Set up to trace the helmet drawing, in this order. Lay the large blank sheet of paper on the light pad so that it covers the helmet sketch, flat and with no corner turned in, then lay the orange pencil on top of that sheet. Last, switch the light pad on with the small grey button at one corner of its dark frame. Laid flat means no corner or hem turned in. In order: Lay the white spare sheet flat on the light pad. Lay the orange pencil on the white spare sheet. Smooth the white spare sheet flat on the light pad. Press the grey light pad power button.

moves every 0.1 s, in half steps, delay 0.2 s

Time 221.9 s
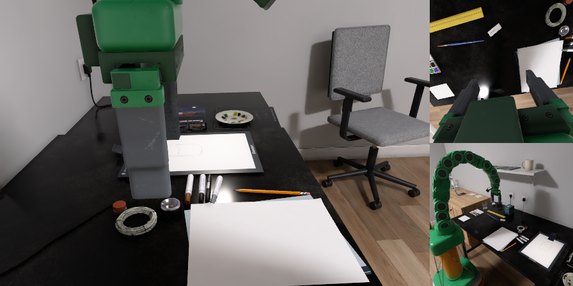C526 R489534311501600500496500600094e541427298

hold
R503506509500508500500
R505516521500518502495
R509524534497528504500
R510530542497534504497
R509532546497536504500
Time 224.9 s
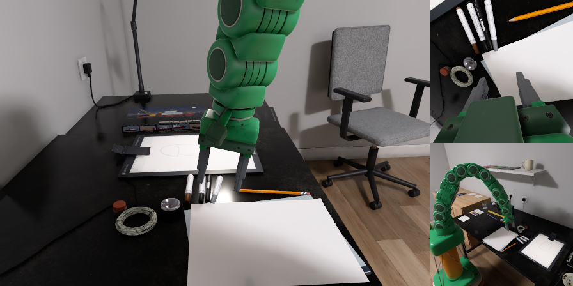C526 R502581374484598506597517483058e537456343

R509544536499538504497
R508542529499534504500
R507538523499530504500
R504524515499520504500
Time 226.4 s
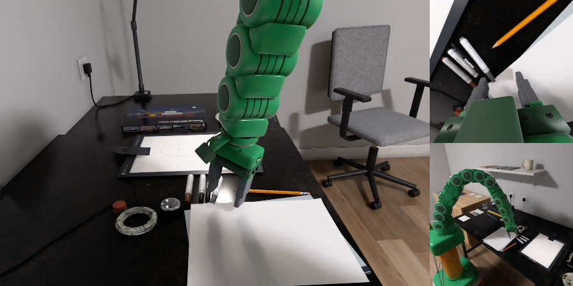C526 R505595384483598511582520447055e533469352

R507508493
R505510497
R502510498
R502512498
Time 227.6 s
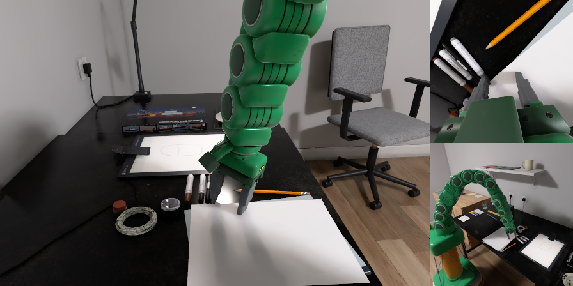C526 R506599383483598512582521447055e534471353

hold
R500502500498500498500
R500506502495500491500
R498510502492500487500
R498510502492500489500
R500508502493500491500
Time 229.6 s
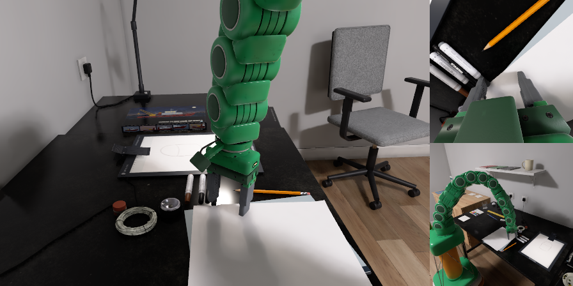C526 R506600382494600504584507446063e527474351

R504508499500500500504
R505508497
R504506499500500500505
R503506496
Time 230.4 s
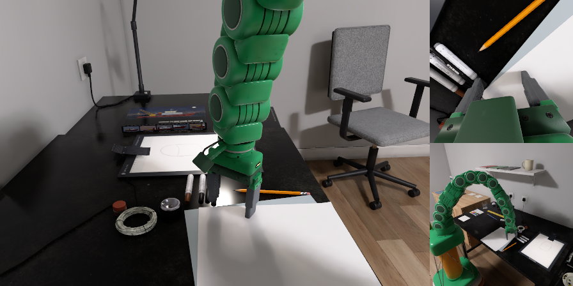C526 R508600381495600504584506446076e527474350

hold
hold
R500504500503500505500
R502500500510500514500
R504498501513500518500
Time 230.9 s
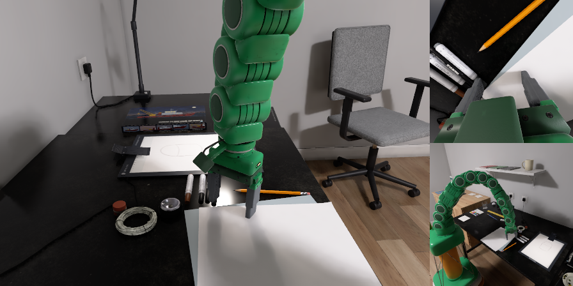C526 R508600381495600504584506445076e527474350

R508502499510496516500
R512504504506494511500
R521508507505490507500
R529508506504488503500
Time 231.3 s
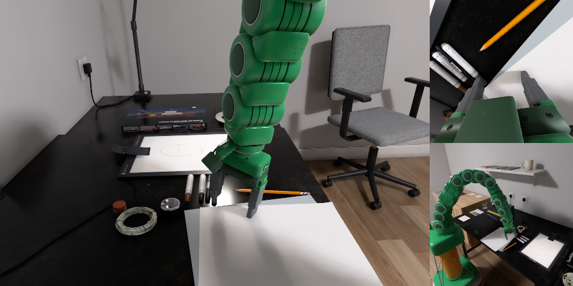C526 R509598381485599509583517447075e534471353

R533508509502486502500
R531508511502486502500
R525508510504488503500
R517508507504492503500
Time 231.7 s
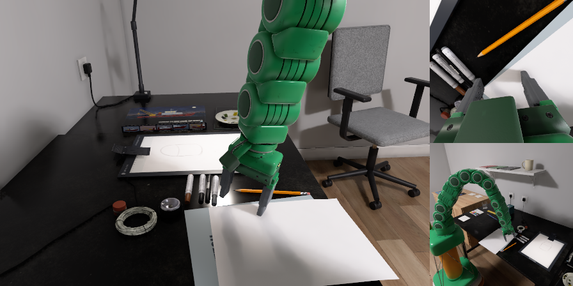C526 R514598383483598509586519454075e542470357

hold
hold
hold
R503484505503494507500
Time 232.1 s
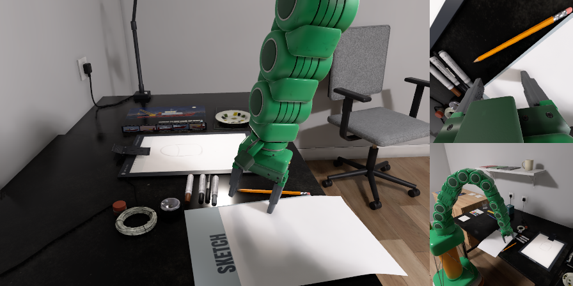C526 R518598384482598508589519458075e546469360

R507460507502488512500
R519448507503484521497
R536450503504480527496
R557468495504478529500
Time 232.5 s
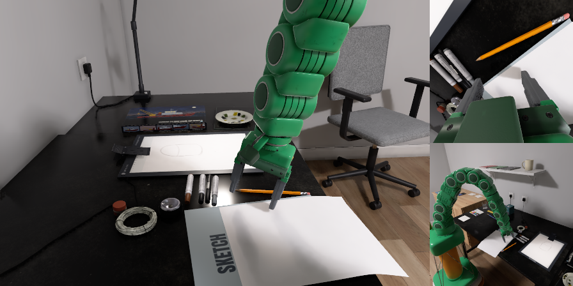C526 R519594384478597508590523462077e552466361

R572484491504476529500
R574496491504478527500
R575498487502478527497
R576498489502478527500
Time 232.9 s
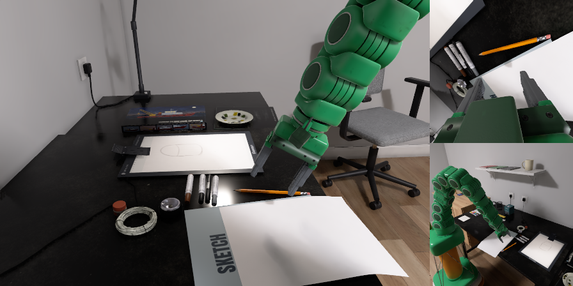C526 R528587384460592506588540476073e588466371

R576498489502478525500
R579498488502478525500
R585500489502478527497
R587502487502476527500
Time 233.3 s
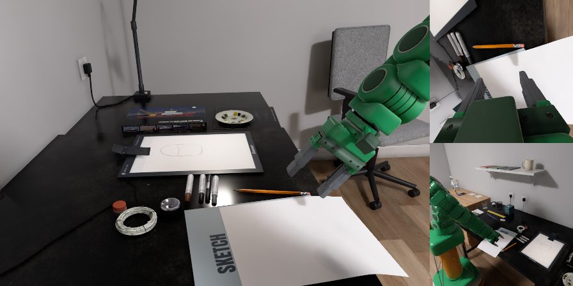C526 R546586381440580500580560493070e627479373

R585508487502476527500e626574467
R577520483500480528500e606582469
R563532483495488532500e587592475
R551542485493496533500e570598480
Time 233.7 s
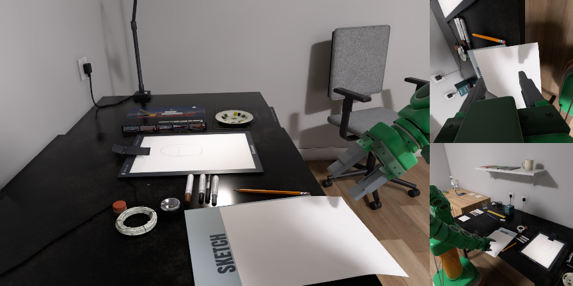C526 R564586378425565491565576508067e660496366

R539548486491498533500e550596491
R513542480492498527493e521576509
R485536480496498516500e495552521
R467528481497498508491e478536525
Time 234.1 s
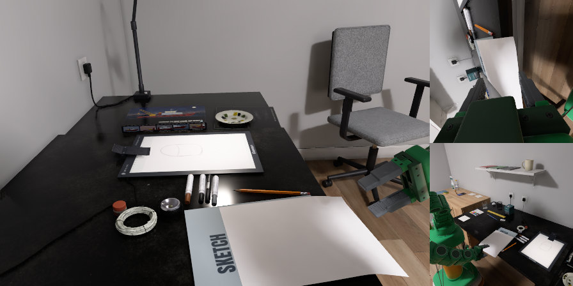C526 R575594375411544486543590508067e676517360

R462518484497498504500e474524524
R472512488498500502500e481514519
hold
hold
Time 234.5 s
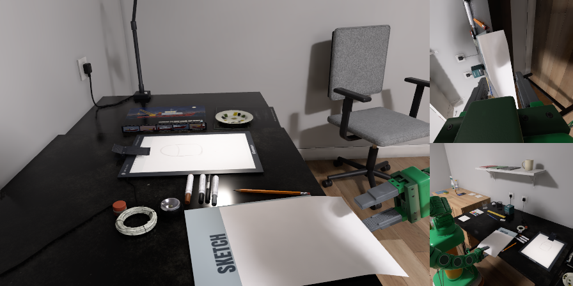C526 R569600372408535485534594506056e674526364

hold
hold
R500500500500500500460
R500500500500500500460
R500500500500500500460
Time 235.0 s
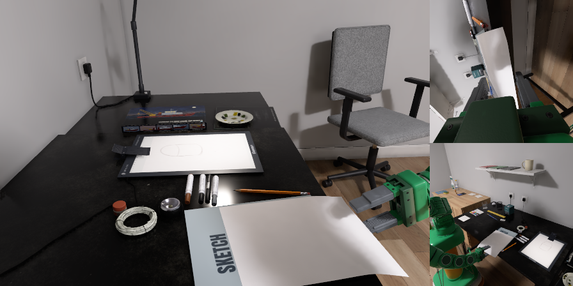C526 R568600371407535485534594506056e673527365

R500500500500500500462
hold
hold
hold
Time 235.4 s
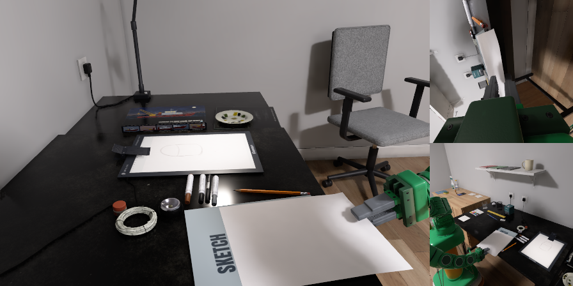C526 R568600371407535485534594506016e673527365

hold
R498488500500500498500
R496472497501500492500e495456509
R492456497502500486500
R488444498503498480500
